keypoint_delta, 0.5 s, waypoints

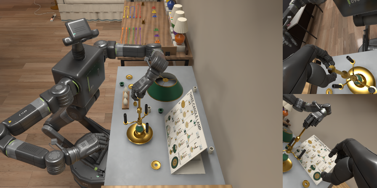R -173 857 582, 52 76 39, 61 -65 46, 28, tips 15 17 124, 15 76 126, 7 44 74, -10 41 66, -21 39 59. L -13 856 885, -1 100 0, 89 1 45, 17, tips 15 -31 124, 24 -62 125, 6 -63 125, -10 -42 56, -22 -42 51. Base. Camera 1197, 0 69 73, 100 0 0

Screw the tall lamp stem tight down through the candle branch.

R500500500502497501497503497t500500500i500500500m500500499r500500500l500500500 L499500501503499505500500492t500502500i500498500m500499500r500500500l500500500 B500500500
